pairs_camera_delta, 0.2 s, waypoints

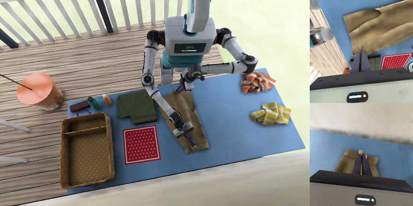R 268 290 1205, 54 76 37, -84 53 12, 5. L 168 -86 1237, -29 41 86, 17 91 -38, 5. Base. Camera 1296, -3 -37 -93

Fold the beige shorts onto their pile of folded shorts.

R: position x=+12 y=-9 z=-15 rotation rx=-0.1 ry=-0.8 rz=+0.9 grip=-5 | L: position x=+21 y=-12 z=-14 rotation rx=+0.6 ry=+1.2 rz=-0.5 grip=-5 | base forward=+0 left=+0 turn_left=+0.0
